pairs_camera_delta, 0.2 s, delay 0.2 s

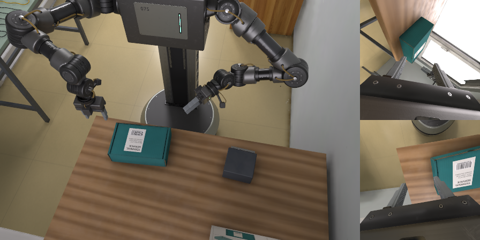R -353 -16 1284, 5 52 85, 99 9 -11, 70. L 31 -45 1326, -77 64 1, -10 -11 -99, 70. Base. Camera 1239, -5 -52 -85

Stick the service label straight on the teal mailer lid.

done
